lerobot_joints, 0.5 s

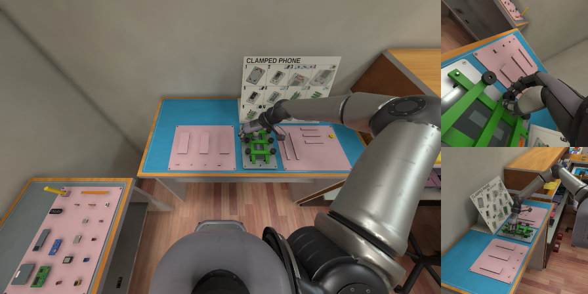R joints 120 38 28 93 -11 -39 -93, 487 -121 55, 0 0 -100, 5 100 0, 17, tips 16 25 104, 20 55 106, 5 55 105, -8 34 53. Torso joints 830. Base. Head 0 59. Camera 120 -2 602, 51 0 -86, 0 -100 0
{"j1.pos": 119.6, "j2.pos": 37.7, "j3.pos": 28.3, "j4.pos": 93.0, "j5.pos": -10.7, "j6.pos": -39.0, "j7.pos": -93.2, "grip.pos": 21, "thumb_x.pos": 15.6, "thumb_y.pos": 24.9, "thumb_z.pos": 104.3, "index_x.pos": 20.0, "index_y.pos": 54.7, "index_z.pos": 105.6, "middle_x.pos": 5.0, "middle_y.pos": 54.8, "middle_z.pos": 105.2, "ring_x.pos": -8.3, "ring_y.pos": 34.0, "ring_z.pos": 53.2, "t1.pos": 830.0, "forward.pos": 0.0, "left.pos": 0.0, "turn_left.pos": 0.0, "pan.pos": 0.1, "tilt.pos": 59.0}

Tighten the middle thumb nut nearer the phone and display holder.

{"j1.pos": 120.1, "j2.pos": 38.0, "j3.pos": 28.0, "j4.pos": 93.8, "j5.pos": -10.6, "j6.pos": -37.9, "j7.pos": -92.5, "grip.pos": 1, "thumb_x.pos": 15.7, "thumb_y.pos": 53.7, "thumb_z.pos": 91.1, "index_x.pos": 18.0, "index_y.pos": 40.2, "index_z.pos": 100.1, "middle_x.pos": 4.6, "middle_y.pos": 41.5, "middle_z.pos": 98.9, "ring_x.pos": -8.3, "ring_y.pos": 34.1, "ring_z.pos": 49.5, "t1.pos": 830.1, "forward.pos": -0.1, "left.pos": 0.2, "turn_left.pos": 0.0, "pan.pos": 0.1, "tilt.pos": 59.0}
